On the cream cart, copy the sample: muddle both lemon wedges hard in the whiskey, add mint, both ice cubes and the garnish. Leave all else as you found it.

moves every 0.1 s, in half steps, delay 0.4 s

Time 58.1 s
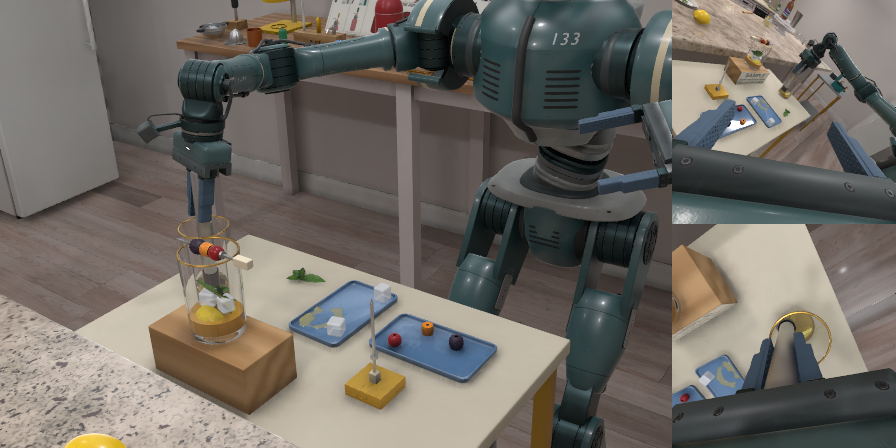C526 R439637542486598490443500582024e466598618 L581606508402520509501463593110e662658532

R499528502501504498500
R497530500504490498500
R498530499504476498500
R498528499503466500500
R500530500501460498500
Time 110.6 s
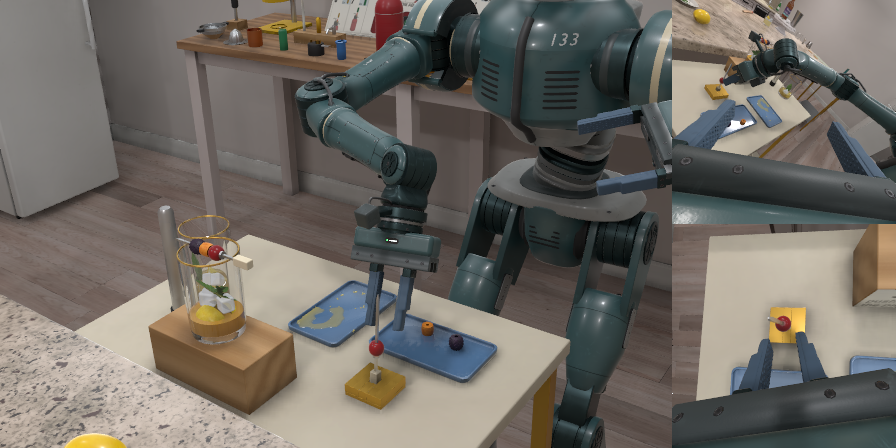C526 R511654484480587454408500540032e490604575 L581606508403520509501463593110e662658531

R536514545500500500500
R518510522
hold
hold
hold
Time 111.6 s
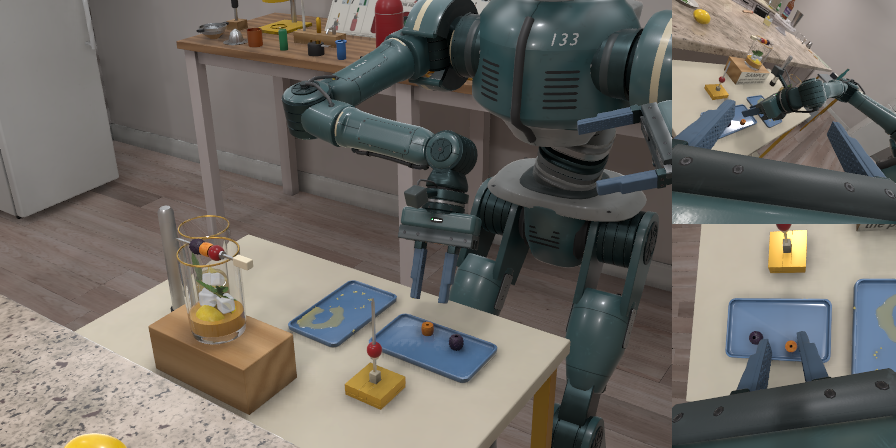C526 R527659506480587454408500540032e484607583 L581606508403520509501463593110e662658531

hold
R499516502
R496532502
R495540503
R496540502
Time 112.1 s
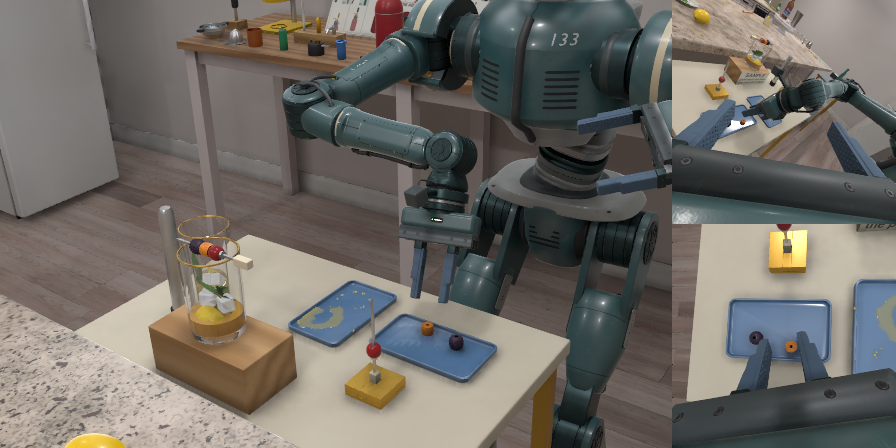C526 R527659506480587454408500540032e484607583 L581606508403520509501463593110e662658531

R497536500
R498530499
R500526500
R500522500
R500514500
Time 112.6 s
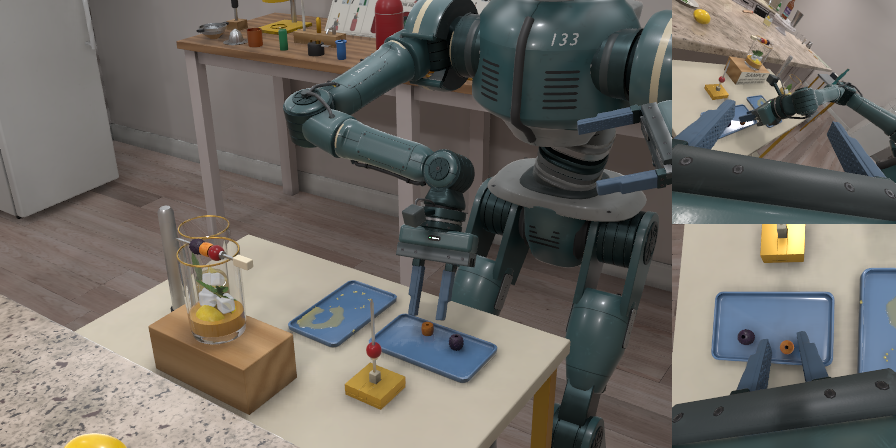C526 R526667506480587454408500540032e484611584 L581606508403520509501463593110e662658531

hold
hold
R500498500502500501482
hold
R500500500
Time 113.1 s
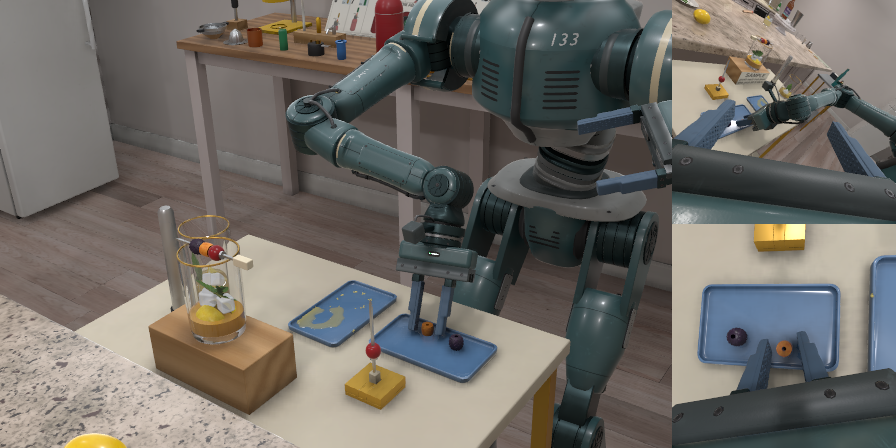C526 R526673506481587454408500540032e485615584 L581606508403520509501463593110e662658531

hold
hold
hold
hold
hold
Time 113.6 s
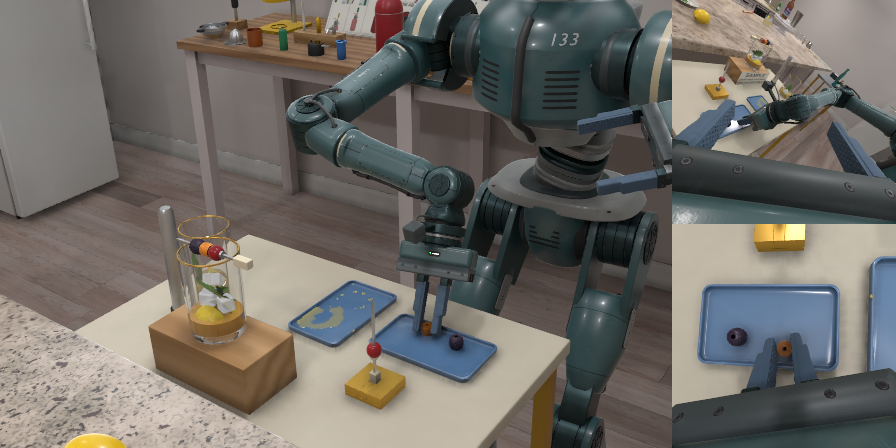C526 R526673506480587455408500540017e485615584 L581606508403520509501463593110e662658531

hold
R500482500
R500464500
R495450491
R484444479
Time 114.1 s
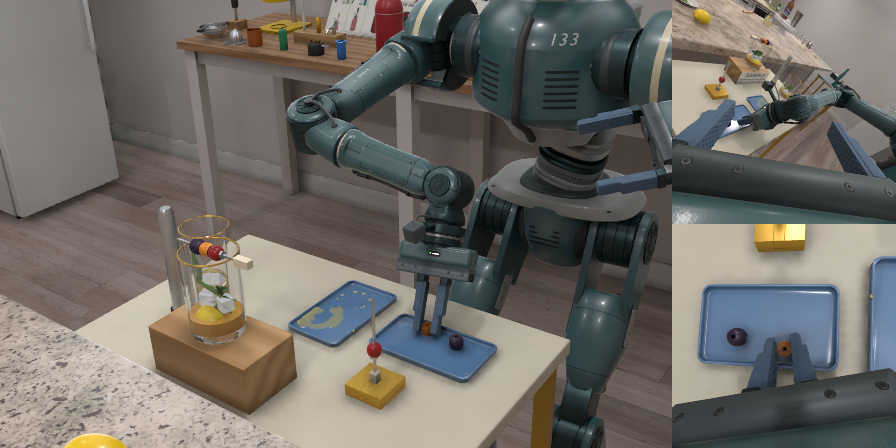C526 R526673506480587455408500540017e485615584 L581606508403520509501463593110e662658531

R472434462
R462430448
R457426442498500499500
R458426440
R460426444
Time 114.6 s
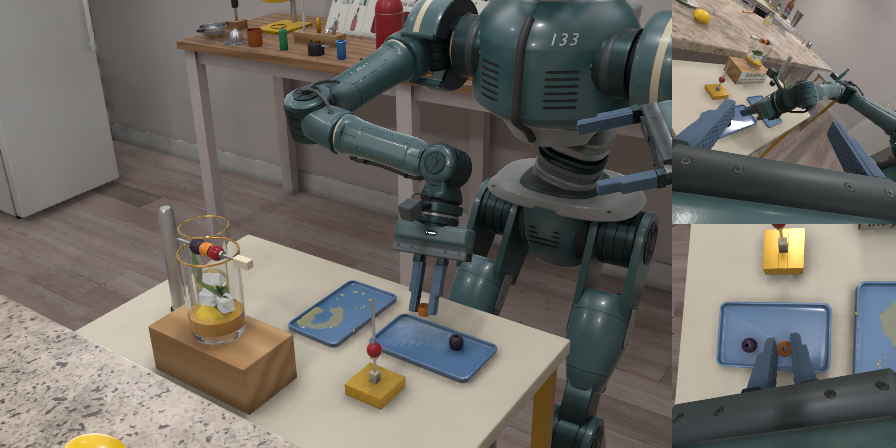C526 R524661503480587455408500540017e484610583 L581606508403520509501463593110e662658531

R462428446
R469444456
R478462469
R489482486
hold
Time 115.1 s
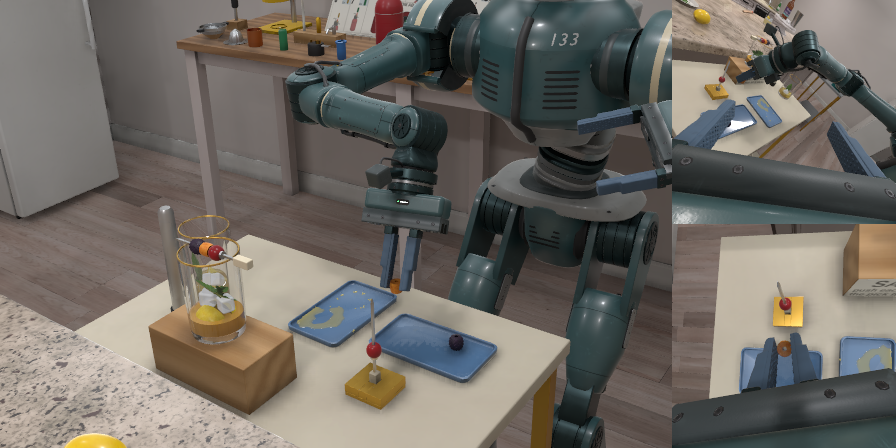C526 R513641487480587454408500540017e486599578 L581606508403520509501463593110e662658531

hold
hold
hold
hold
R500502500
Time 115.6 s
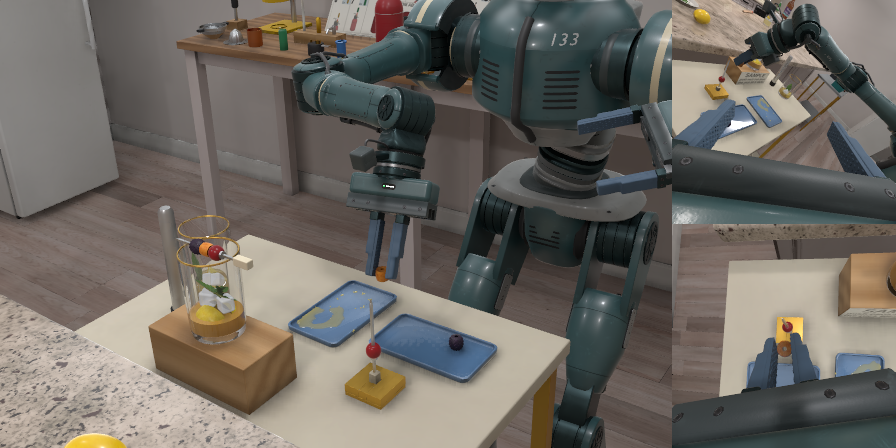C526 R509634482480587454408500540017e489595575 L581606508403520509501463593110e662658531

hold
hold
hold
hold
R493502484
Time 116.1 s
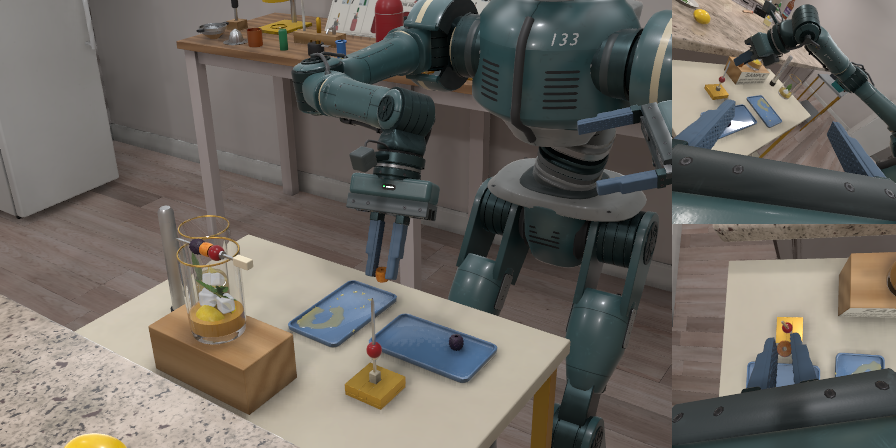C526 R509635482480587454408500540017e489595575 L581606508403520509501463593110e662658531

R484504469
R482506465
R485506467
R491510480
R496516492
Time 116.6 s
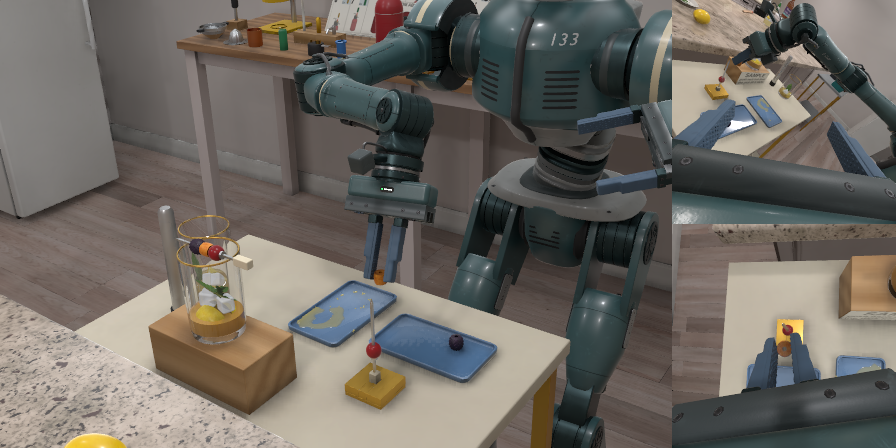C526 R508635479480587454408500540017e490595574 L581606508403520509501463593110e662658531

R500518500
R499518502
R500510500
R500504500
hold
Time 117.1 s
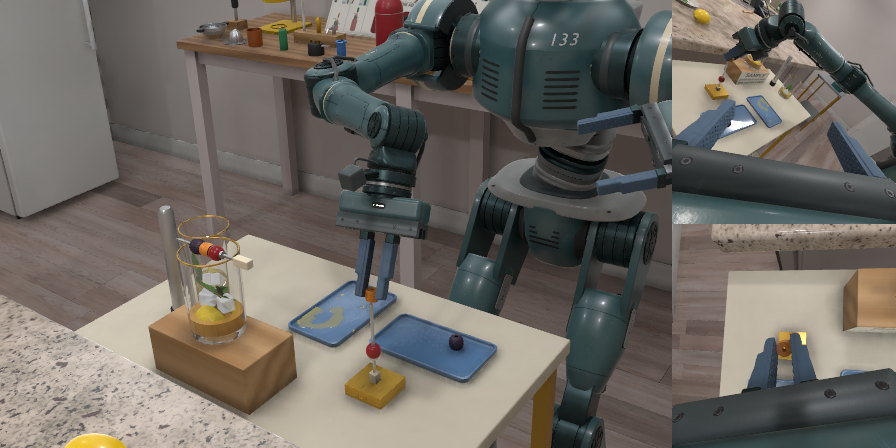C526 R505638474480587454408500540017e494596571 L581606508403520509501463593110e662658531

hold
R500522500
R500542500
R499558502
R498558499
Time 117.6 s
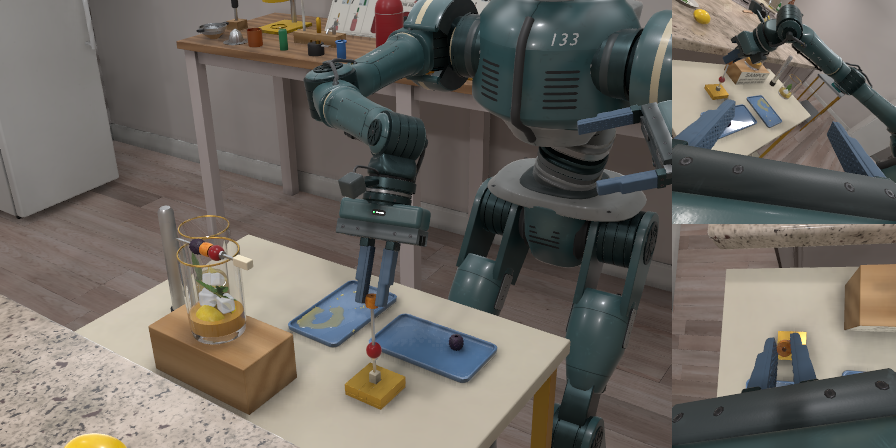C526 R505640474480587454408500540017e494597571 L581606508403520509501463593110e662658531

R500546500
R502532501500500500512
R500516500
hold
hold
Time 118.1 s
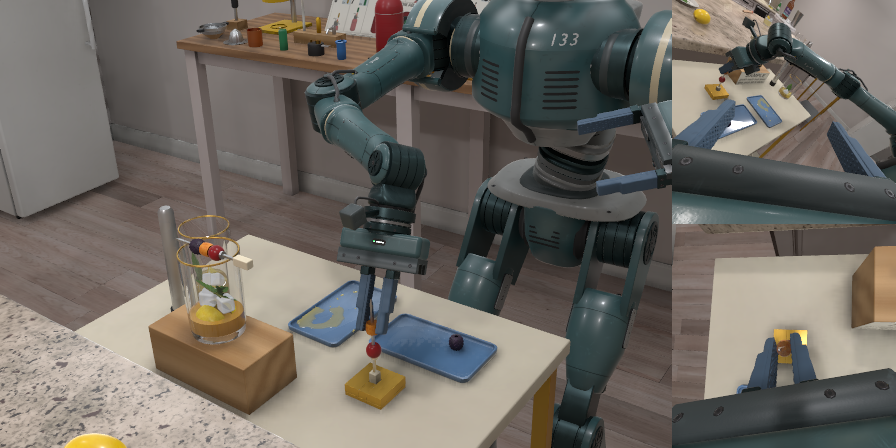C526 R505651474480587454408500540017e495602571 L581606508403520509501463593110e662658531

R500498500
R500484500
R500472500500500500481
R500478500
hold
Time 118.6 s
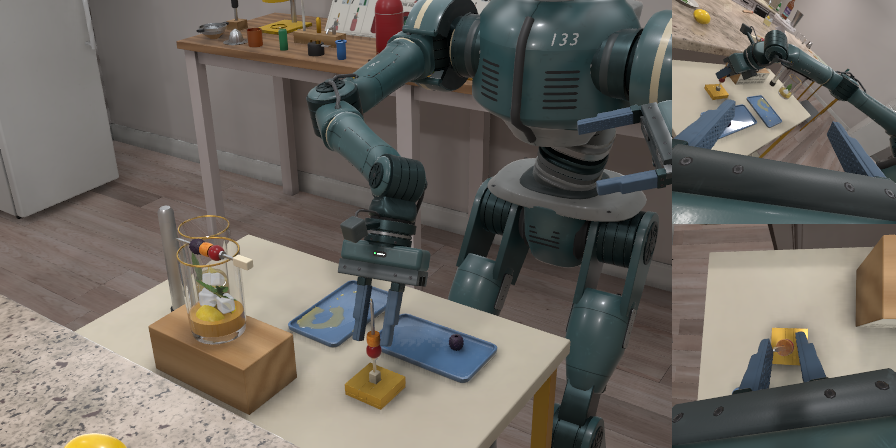C526 R505655474480587454408500540029e495604571 L581606508403520509501463593110e662658531

hold
hold
R500506500
R500514500
R500520500
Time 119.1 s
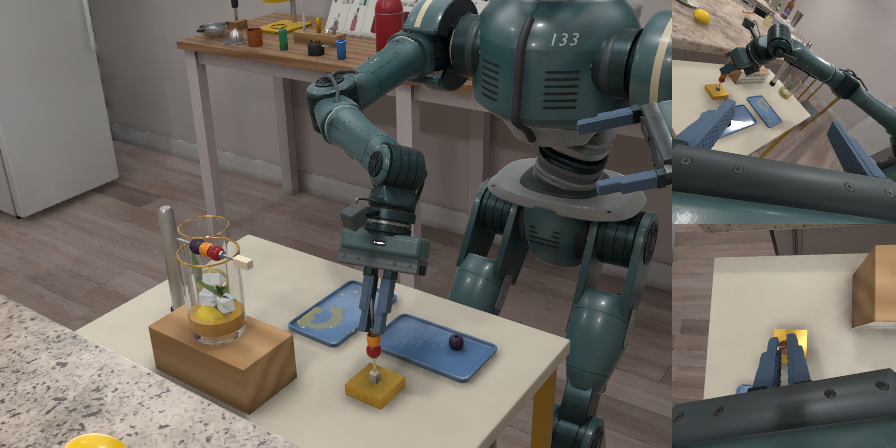C526 R505651474480587454408500540009e495602571 L581606508403520509501463593110e662658531

R500526500
hold
hold
hold
R501510508
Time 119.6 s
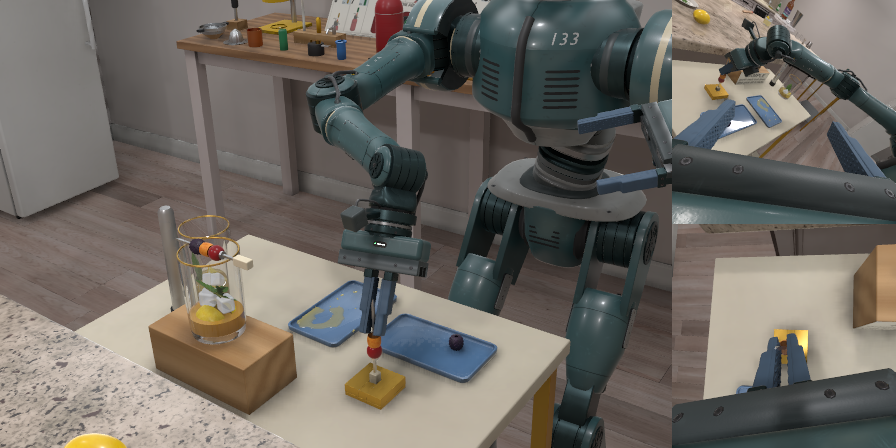C526 R505651474480586453408501540009e495603571 L581606508403520509501463593110e662658532

R506496518503500500522
R525490536503494500500
R545490555500486500500
R567506560500474500500e466500532
R584526556500466500500
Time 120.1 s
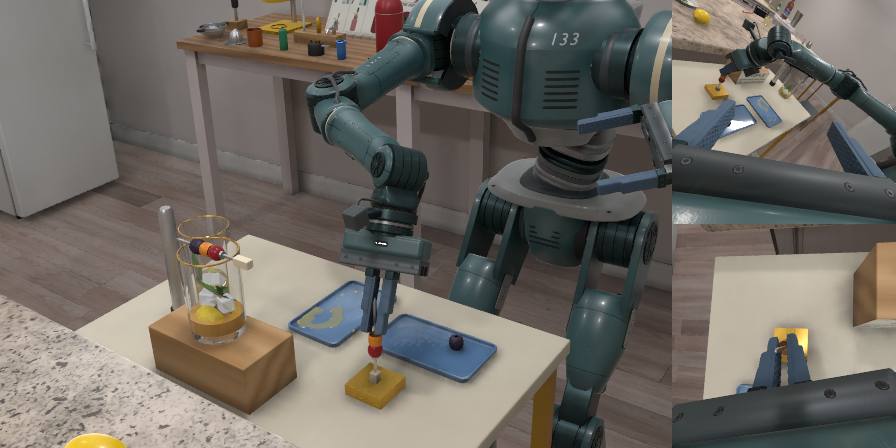C526 R506651475480586453408500540010e494603572 L581606508403520509501463593110e662658532

R593530550500462500500
R593530545501462498500
R575530535503470500500
R552528522500480500500
R528516510500488500500
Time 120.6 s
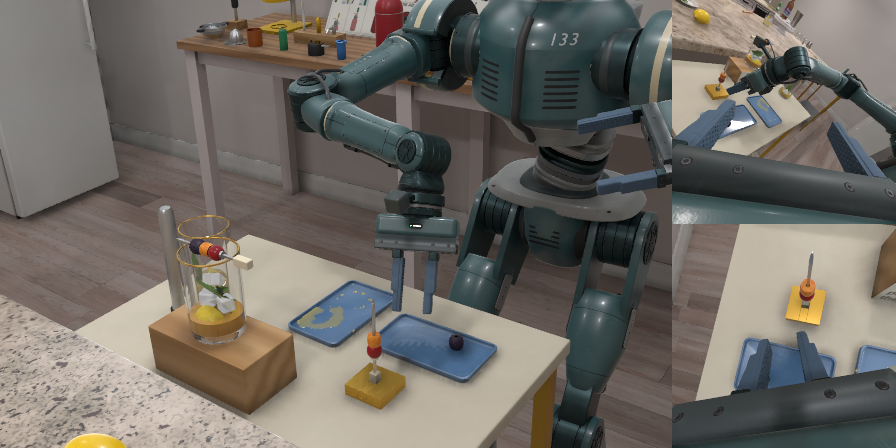C526 R522653489490586450402500520031e487603578 L581606508403520509501463593110e662658531

hold
R500500500
hold
hold
hold
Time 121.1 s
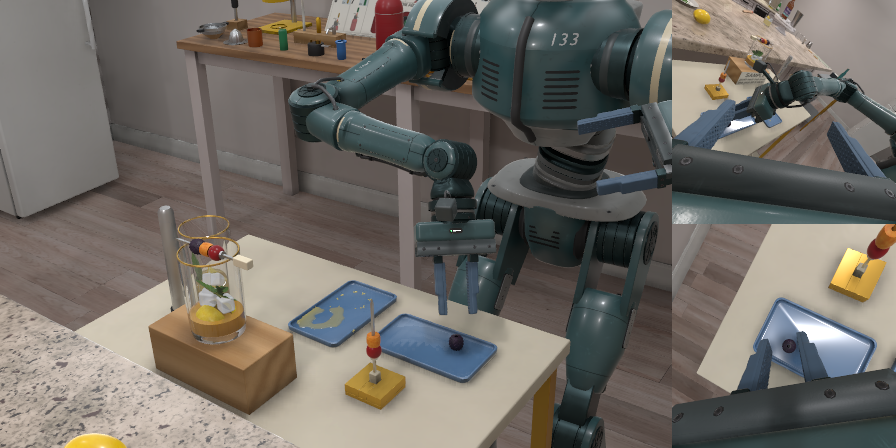C526 R537659496500586450400500499031e487608580 L581606508403520509501463593110e662658531

hold
hold
hold
hold
hold
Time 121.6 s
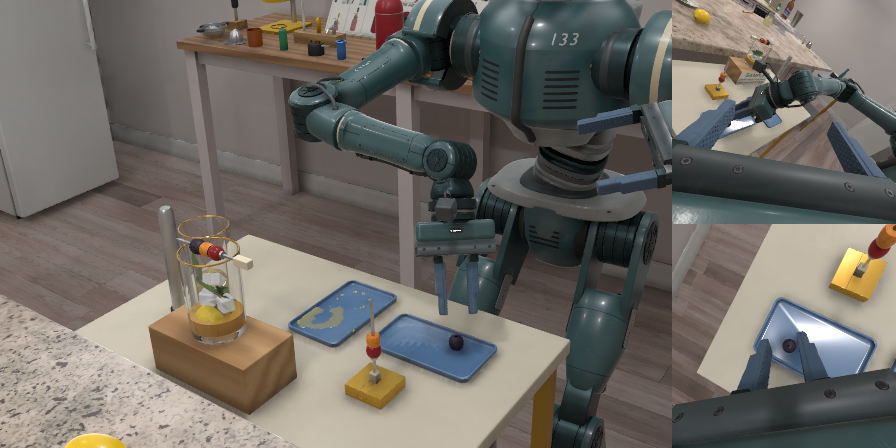C526 R537659496500586450400500499031e487608580 L581606508403520509501463593110e662658532

hold
R500502500
R500516500
R500532500
R500538500
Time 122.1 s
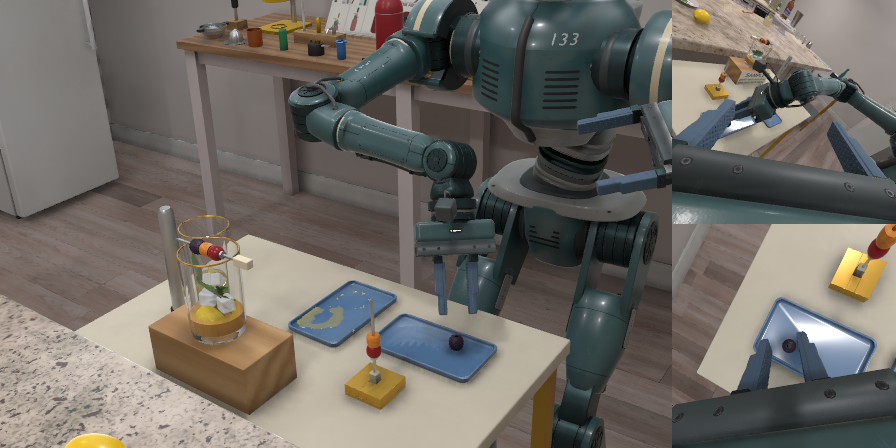C526 R537659496500586450400500499031e487608580 L581606508403520509501463593110e662658532

R500536500
R500532500
R500530500
R499526502
R500522500
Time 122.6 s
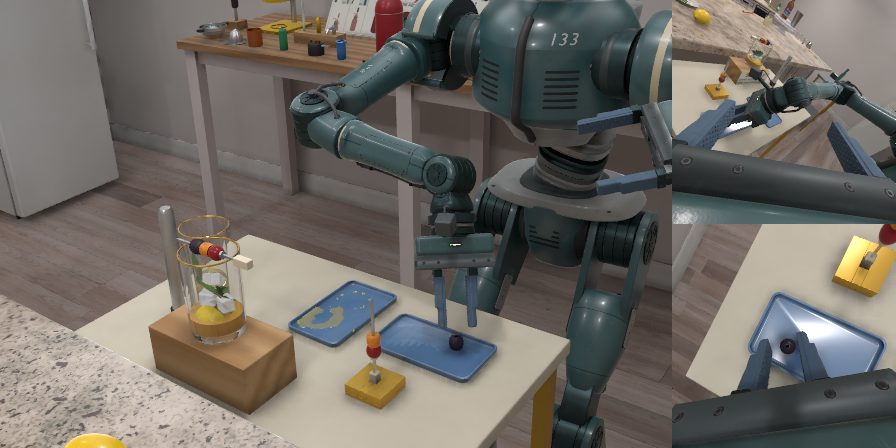C526 R537665496500587450400500499031e487610580 L581606508403520509501463593110e662658532

R500514500
hold
hold
R500500500500500500484
hold
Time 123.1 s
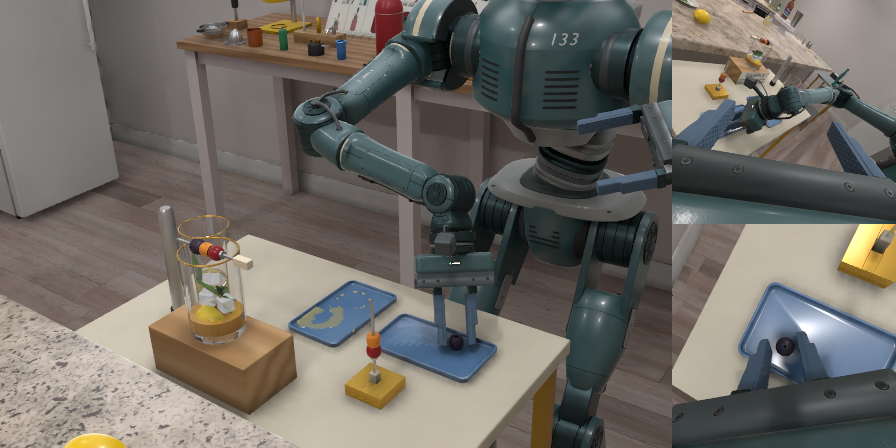C526 R537672496501586450400500499031e488615580 L581606508403520509501463593110e662658532

hold
hold
hold
hold
R500482500
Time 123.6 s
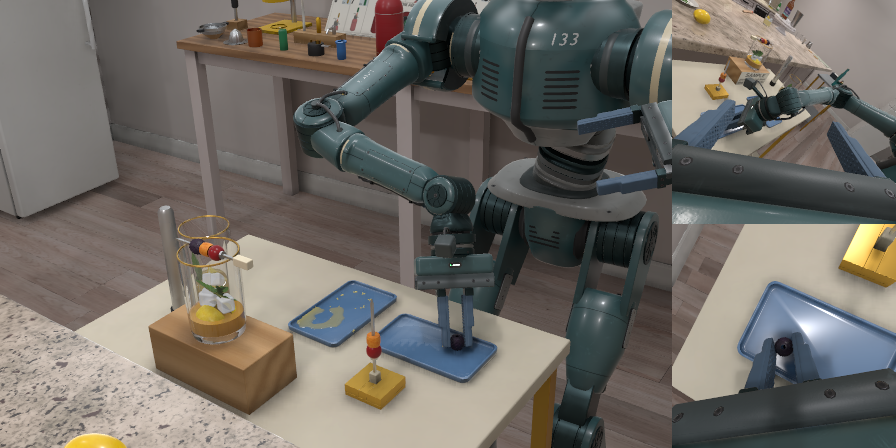C526 R537673496501586450400500499020e488615580 L581606508403520509501463593110e662658532

R497462500
R487446497
R472442493500502500500
R451434484500508500500e485456503
R434430477500518500500
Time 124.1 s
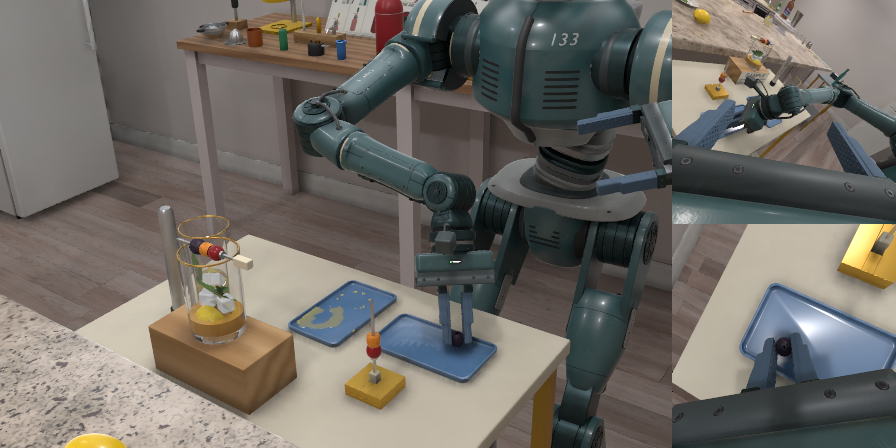C526 R537670496501586450400500499018e488614580 L581606508403520509501463593110e662658532

R428426472500524500500
R432426470500526500500
R436424468500520500500
R440428469500510500500
R452444474
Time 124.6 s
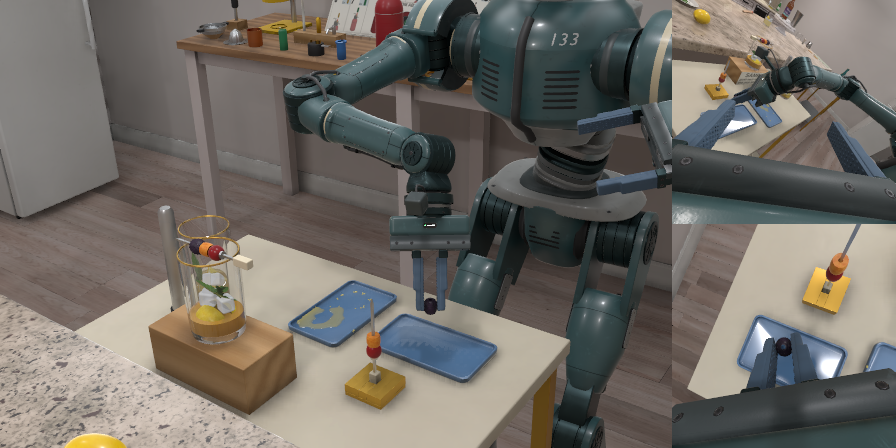C526 R525653492496586450400500508018e485605581 L581606508403520509501463593110e662658532

R465462479
R483482489
R495494496
R500500500
hold
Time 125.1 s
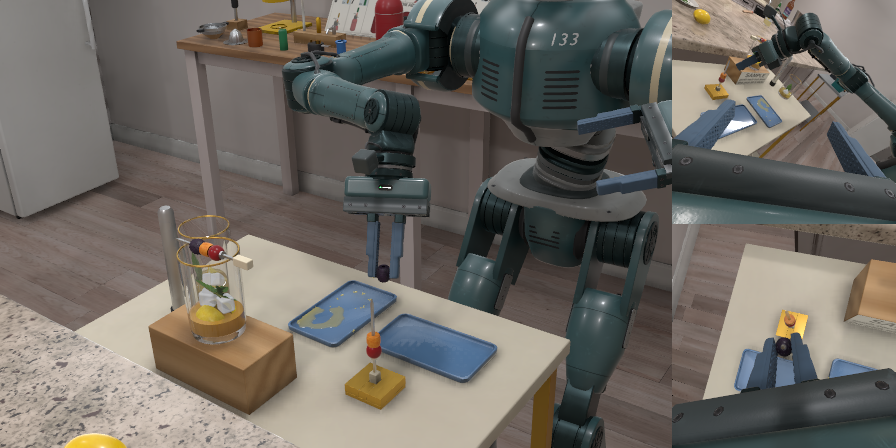C526 R509635484490587451402500520018e485595579 L581606508403520509501463593110e662658532

R498500499
R496502489
R496504479
R496506473
R493504471
